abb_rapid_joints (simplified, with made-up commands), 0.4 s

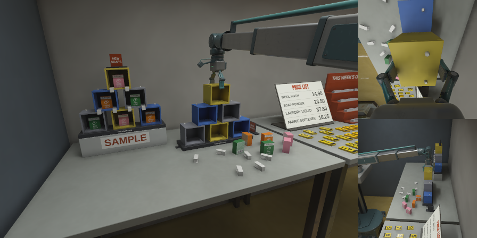R joints 2 100 193 198 0 -100 88, 889 -34 309, 0 0 -100, 100 0 0, 85. Torso joints 706. Base. Camera 77 427 400, 92 -28 -27, -30 -95 -4
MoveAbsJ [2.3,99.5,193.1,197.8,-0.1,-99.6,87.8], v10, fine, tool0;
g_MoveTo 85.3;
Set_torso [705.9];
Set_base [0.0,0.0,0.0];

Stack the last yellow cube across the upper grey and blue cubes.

MoveAbsJ [2.2,99.3,193.5,198.2,-0.3,-99.5,87.8], v10, fine, tool0;
g_MoveTo 96.0;
Set_base [0.0,0.2,0.0];
